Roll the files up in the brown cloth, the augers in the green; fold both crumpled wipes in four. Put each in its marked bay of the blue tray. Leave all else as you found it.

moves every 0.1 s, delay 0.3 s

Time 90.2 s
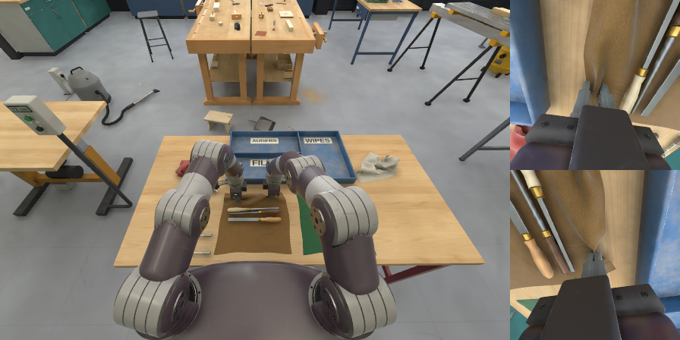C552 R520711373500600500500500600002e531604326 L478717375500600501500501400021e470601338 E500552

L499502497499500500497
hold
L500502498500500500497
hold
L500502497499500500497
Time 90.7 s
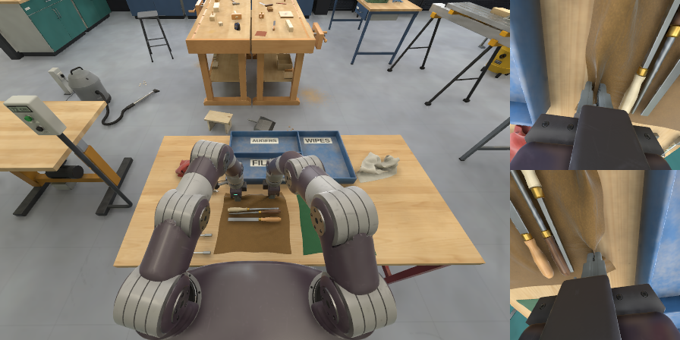C552 R520711373500600500500500600002e531604326 L478717375500600500500500400013e470601338 E500552

hold
hold
hold
hold
hold
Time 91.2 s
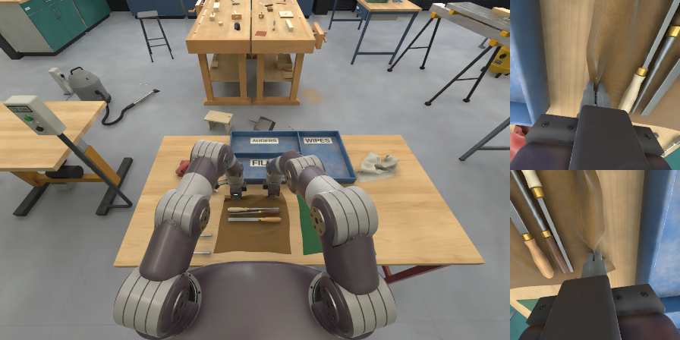C552 R520711373500600500500500600002e531604326 L478717375500600500500500400008e470601338 E500552

hold
L499502497
hold
L500502496
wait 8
Re498496506 Le500504500
hold
L499502497
hold
hold
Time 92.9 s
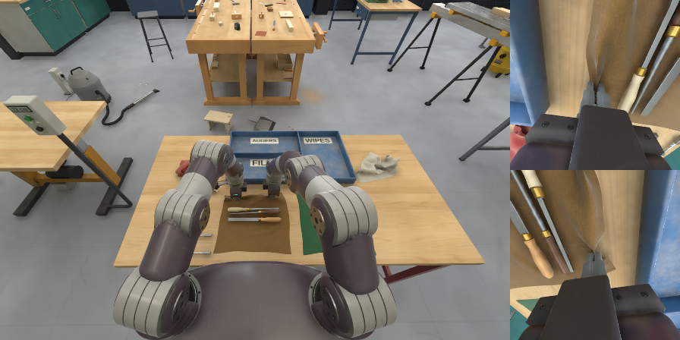C552 R520712373500600500500500600002e531603327 L478718375500600500500500400008e470601338 E500552

R500499498 L500498495
R500499497 L500494493
R500498495 L500488493
R500497493 L500484492501500500500
R500495492503500501500 L500483490503500499500
